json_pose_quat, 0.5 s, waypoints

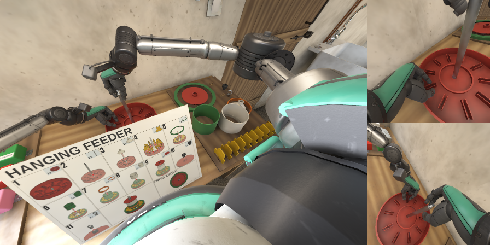R 526 -31 195, 2 1 -100, 88 47 2, 22, tips 14 29 124, 23 66 125, 6 66 125, -10 40 64, -21 40 58. L 568 46 28, -22 -36 -91, -87 48 2, 5, tips 15 -32 124, 16 -61 126, 6 -44 74, -10 -40 66, -22 -39 60. Base. Head -31 50. Camera 88 -40 518, 50 -33 -80, -52 -85 3
{"right": {"position": [0.526, -0.031, 0.195], "rotation": [0.006, 0.513, 0.858, 0.011], "gripper": 0.022, "thumb": [0.014, 0.029, 0.124], "index": [0.023, 0.066, 0.125], "middle": [0.006, 0.066, 0.125], "ring": [-0.010, 0.040, 0.064], "little": [-0.021, 0.040, 0.058]}, "left": {"position": [0.568, 0.046, 0.028], "rotation": [0.190, 0.497, -0.840, 0.103], "gripper": 0.005, "thumb": [0.015, -0.032, 0.124], "index": [0.016, -0.061, 0.126], "middle": [0.006, -0.044, 0.074], "ring": [-0.010, -0.040, 0.066], "little": [-0.022, -0.039, 0.060]}, "base": [0.000, 0.000, 0.000], "head": [-0.549, 0.878]}

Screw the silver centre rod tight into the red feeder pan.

{"right": {"position": [0.530, -0.034, 0.195], "rotation": [-0.002, 0.071, 0.997, 0.015], "thumb": [0.015, 0.029, 0.124], "middle": [0.006, 0.065, 0.125], "ring": [-0.010, 0.040, 0.065], "little": [-0.021, 0.040, 0.059]}, "left": {"little": [-0.021, -0.039, 0.060]}}
